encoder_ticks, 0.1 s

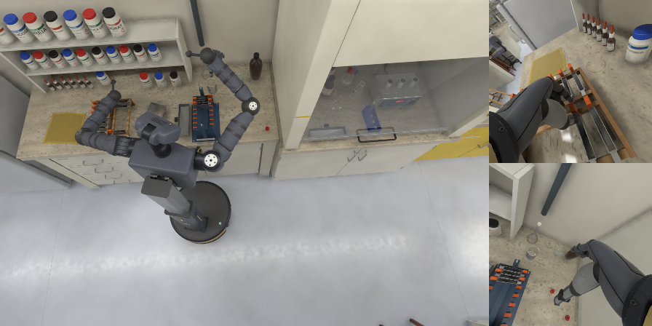R joints 106 28 -70 85 -109 98 -128, 599 -118 478, 0 0 -100, 100 0 0, 96, tips 15 -12 123, 21 106 124, 4 106 125, -13 107 122, -28 104 102. L joints 18 70 -25 95 32 -93 123, 462 597 106, 24 6 -97, 25 -97 0, 14, tips 15 -26 125, 15 -68 126, 6 -43 74, -10 -40 66, -21 -39 59. Torso joints 838. Base. Camera -382 -475 1690, 35 7 -93, 18 -98 -1
3260,2370,1257,3017,808,3167,594,96,15,-12,123,21,106,124,4,106,125,-13,107,122,-28,104,102,2252,2848,1761,3134,2413,987,3449,14,15,-26,125,15,-68,126,6,-43,74,-10,-40,66,-21,-39,59,838,0,0,2048

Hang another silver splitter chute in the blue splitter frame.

3260,2370,1257,3017,808,3167,594,96,15,-12,123,21,106,124,4,106,125,-13,107,122,-28,104,102,2245,2844,1759,3129,2407,997,3453,7,15,-31,125,15,-62,126,6,-44,74,-10,-40,65,-21,-39,59,838,0,0,2048
